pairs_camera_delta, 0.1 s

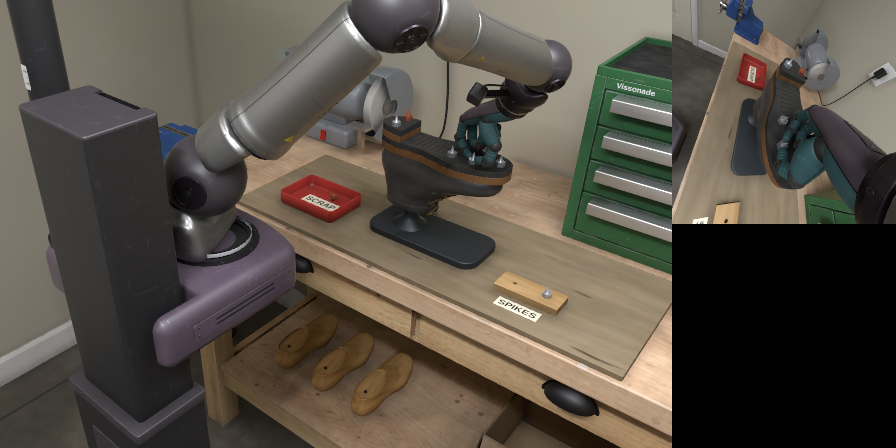R 246 -108 1181, -1 86 51, -46 -46 76, 3, tips 18 33 106, 19 59 108, 7 44 67, -9 40 59, -21 40 53. Base. Camera 727, 1 -86 -51

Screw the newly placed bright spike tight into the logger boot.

position x=+0 y=+2 z=-2 rotation rx=-0.4 ry=+31.5 rz=+19.0 grip=-3 thumb thumb_x=+0 thumb_y=+8 thumb_z=-4 index index_x=+2 index_y=-8 index_z=-5 middle middle_x=+0 middle_y=+0 middle_z=-2 ring ring_x=+0 ring_y=+1 ring_z=-1 little little_x=+0 little_y=+1 little_z=-1 | base forward=+0 left=+0 turn_left=+0.0
